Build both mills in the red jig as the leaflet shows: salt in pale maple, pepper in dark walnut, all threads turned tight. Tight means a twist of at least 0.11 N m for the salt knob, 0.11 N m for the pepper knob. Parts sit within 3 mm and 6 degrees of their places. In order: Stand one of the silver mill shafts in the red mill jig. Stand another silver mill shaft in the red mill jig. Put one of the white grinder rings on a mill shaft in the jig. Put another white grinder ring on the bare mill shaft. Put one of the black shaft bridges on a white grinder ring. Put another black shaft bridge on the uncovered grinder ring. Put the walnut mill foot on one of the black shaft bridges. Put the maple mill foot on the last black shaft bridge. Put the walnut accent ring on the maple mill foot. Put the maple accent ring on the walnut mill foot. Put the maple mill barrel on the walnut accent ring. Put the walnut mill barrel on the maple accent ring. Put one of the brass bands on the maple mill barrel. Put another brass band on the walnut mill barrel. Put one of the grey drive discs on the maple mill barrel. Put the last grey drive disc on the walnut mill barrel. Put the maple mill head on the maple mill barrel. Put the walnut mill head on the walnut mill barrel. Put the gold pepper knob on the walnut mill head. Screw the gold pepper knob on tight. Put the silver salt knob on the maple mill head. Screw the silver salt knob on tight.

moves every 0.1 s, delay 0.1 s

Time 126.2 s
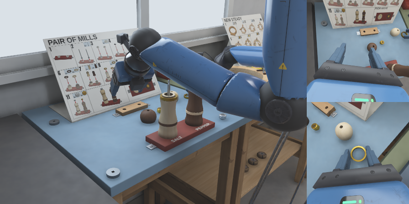C522 R537604529429571498497500600047e617542462 L477574451471570565591500541070e555546364

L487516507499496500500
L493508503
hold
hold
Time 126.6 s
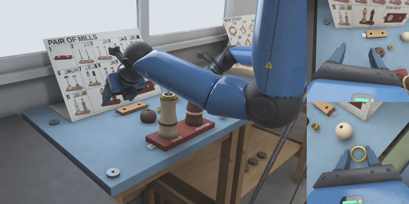C522 R537604529429571498497500600047e617542462 L472580454468571563589500545070e552546366

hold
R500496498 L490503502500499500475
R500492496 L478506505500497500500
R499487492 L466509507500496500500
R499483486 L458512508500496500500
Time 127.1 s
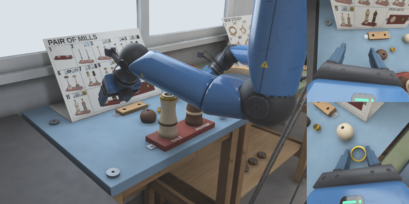C522 R537602528429571498497500600047e618543460 L466582456466571562588500547070e546546370

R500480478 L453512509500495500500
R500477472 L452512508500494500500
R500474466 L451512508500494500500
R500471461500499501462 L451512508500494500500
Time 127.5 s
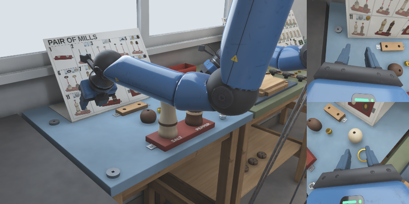C522 R537592517430571499497499600037e623545450 L445587460462571560584500554045e531543380

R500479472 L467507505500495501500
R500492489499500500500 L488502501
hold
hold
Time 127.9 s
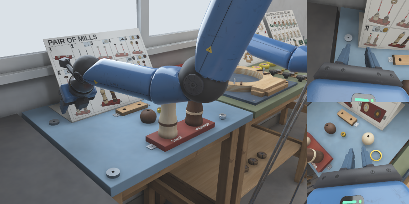C522 R537585508429571498497500600009e626546445 L434590461459570558581500558045e525541384

R500506510500500500540 L500500500
R499512520500500500540 L498500500
R498518529500500500540 L492502502500499500500
R498521534500500500540 L484504504500498500500
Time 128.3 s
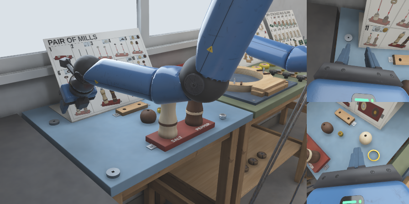C522 R537589514429571498497500600011e623545451 L433590462458570558581500558045e524541385

R499517529500500500540 L478505506500497500500
R500512521500500500540 L476506506500497500500
R500506510 L477505505500497500500
L479504506500497500500
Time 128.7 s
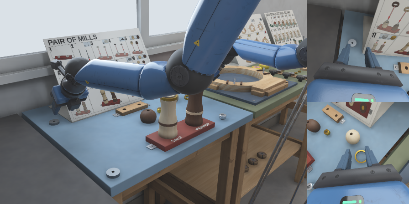C522 R537596525429570497497500600042e618543459 L424593464456571556579500562045e515536390

L483504508500497500500
L486505510499497500500
L489505510499497500500
L492503509500497500500
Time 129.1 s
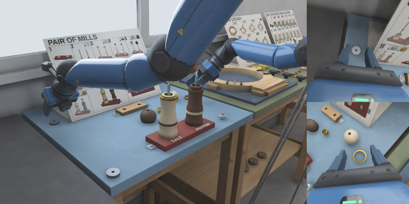C522 R536596525429571498497500600073e619543458 L416595468454571553576500565045e507531396

hold
L499499501
R501499500
hold
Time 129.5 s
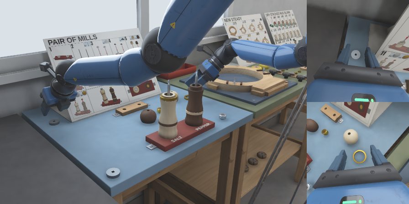C522 R536596525429571498497500600073e619543458 L415596470453571553575500567045e506529397

hold
hold
R500510500
R499519499
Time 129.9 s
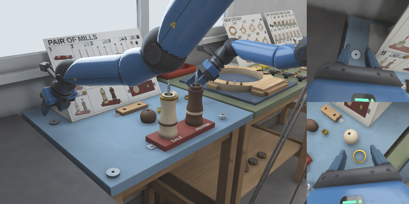C522 R537598525429571498497500600073e618543459 L415596470453571553575500567045e506529397

R500519499
R500513500500500500460
R500508500500500500460
R500503500500500500460
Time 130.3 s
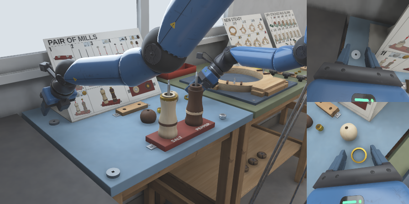C522 R536604525429571497497500600073e618543460 L415596470453571553575500567045e506529397

hold
R501500500500500500460
R500500500500500500460
R500500500500500499490
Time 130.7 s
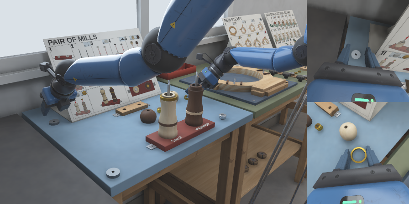C522 R536604525429570498497500600047e618543460 L415596470453571553575500567045e506529397

R500500500500500499490
R500500500500500500490
hold
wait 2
R500496498
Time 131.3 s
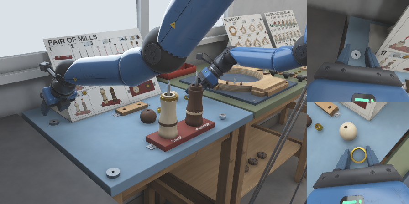C522 R536604525429571498497500600047e618543460 L415596470453571553575500567045e506529397

R500492496
R500487492
R501483487
R501480480
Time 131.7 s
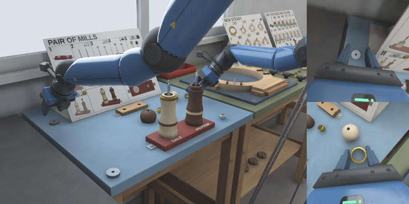C522 R536600523430571498497500600047e620544456 L415596470453571553575500567045e506529397

R500477475
R500474469
R501470464
R501468462
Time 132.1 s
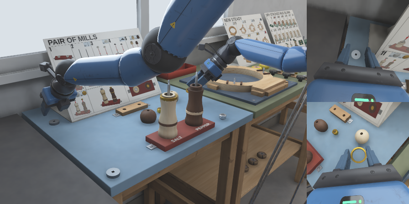C522 R537589511430571498497500600047e626546445 L415596470453571553575500567045e506529397

R501467462
R501466463
R501466463
R500466463
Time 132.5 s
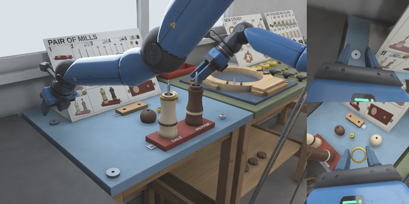C522 R537575494430571498497500600047e633546437 L415596470453571553575500567045e506529397

R499467463
R497469462
R496471462
R494477464
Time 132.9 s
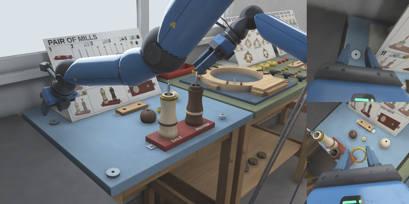C522 R536561478430571498497500600047e639545434 L415596470453571553575500567045e506529397

R492484467
R492490471
R492495476
R493499482
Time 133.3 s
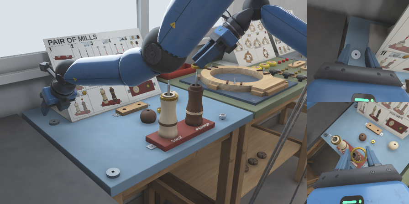C522 R533554464430571498497500600047e641545435 L415596470453571553575500567045e506529397

R494501487
R497501492
hold
hold
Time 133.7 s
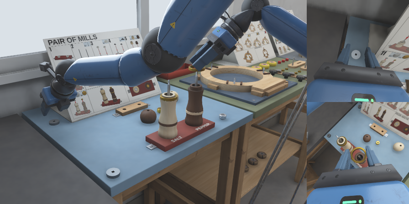C522 R531555459430571498497500600047e641545436 L415596470453571553575500567045e506529397

hold
R501509501
R501518501
R501522500
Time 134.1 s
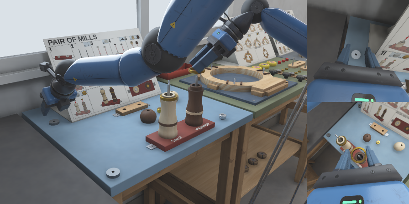C522 R531559459430571498497500600047e643545436 L415596470453571553575500567045e506530397

R501521499
R500517499
R500512500
R500509500
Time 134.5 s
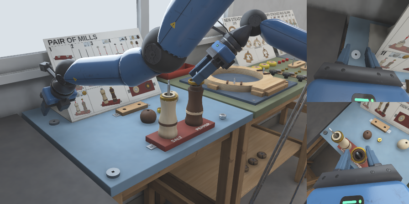C522 R531566459430571498497500600047e645544435 L415596470453571553575500567045e506529397

R501508500
R501508500
R500507500
R500504500
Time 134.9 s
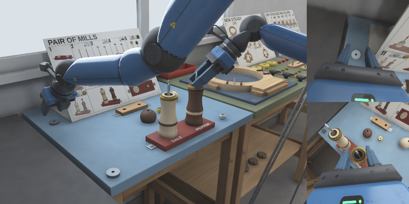C522 R531570459430571498497500600047e646544434 L415596470453571553575500567045e506529397

hold
hold
R500501500500500500523
hold
hold
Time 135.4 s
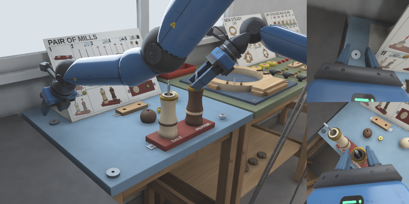C522 R531570459429570498497500600049e647544434 L415596470453571553575500567045e506529397

hold
hold
hold
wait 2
R507494500 L500510500
